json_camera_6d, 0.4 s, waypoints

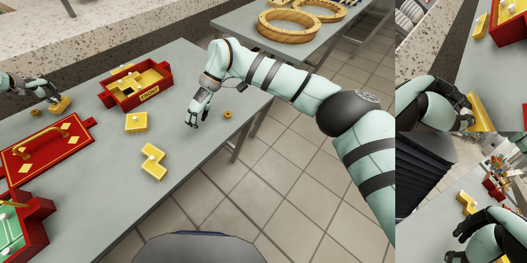R 5 -32 506, 1 55 83, -74 57 -37, 22, tips 13 22 104, 20 57 105, 5 57 105. L -535 -118 592, 1 56 83, -2 83 -56, 7, tips 13 -29 105, 20 -48 105, 5 -49 105. Base. Camera 471, -1 -55 -83
{"right": {"position": [0.005, -0.032, 0.506], "rotation": [0.678, 0.609, -0.412, -0.735, 0.567, -0.372], "gripper": 0.022, "thumb": [0.013, 0.022, 0.104], "index": [0.020, 0.057, 0.105], "middle": [0.005, 0.057, 0.105]}, "left": {"position": [-0.535, -0.118, 0.592], "rotation": [1.000, 0.010, -0.020, -0.019, 0.831, -0.556], "gripper": 0.007, "thumb": [0.013, -0.029, 0.105], "index": [0.020, -0.048, 0.105], "middle": [0.005, -0.049, 0.105]}, "base": [0.000, 0.000, 0.000]}

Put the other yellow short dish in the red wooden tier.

{"right": {"position": [0.005, -0.032, 0.506], "rotation": [0.678, 0.609, -0.412, -0.735, 0.567, -0.372], "gripper": 0.022, "thumb": [0.013, 0.022, 0.104], "index": [0.020, 0.057, 0.105], "middle": [0.005, 0.057, 0.105]}, "left": {"position": [-0.512, -0.135, 0.519], "rotation": [0.908, -0.354, 0.222, 0.418, 0.754, -0.508], "gripper": 0.000, "thumb": [0.014, -0.037, 0.102], "index": [0.020, -0.046, 0.105], "middle": [0.005, -0.045, 0.104]}, "base": [0.000, 0.000, 0.000]}
